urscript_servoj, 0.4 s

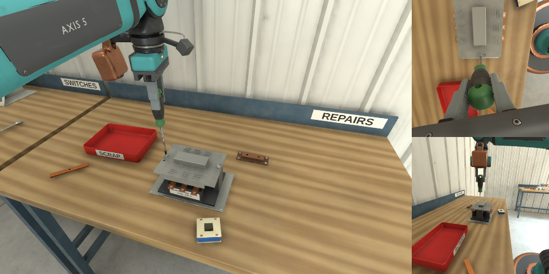R joints 1 -8 91 0 97 -105, 559 -12 275, 0 0 -100, -97 -23 0, 31. Base. Camera 146 -290 515, 76 28 -59, 34 -94 -2
servoj([0.0251, -0.1440, 1.5858, 0.0008, 1.7017, -1.8314])
rq_move(183)
set_base([0.000, 0.000, 0.0000])

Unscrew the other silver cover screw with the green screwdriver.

servoj([0.0225, -0.1475, 1.5881, -0.0028, 1.7007, -0.8601])
rq_move(203)
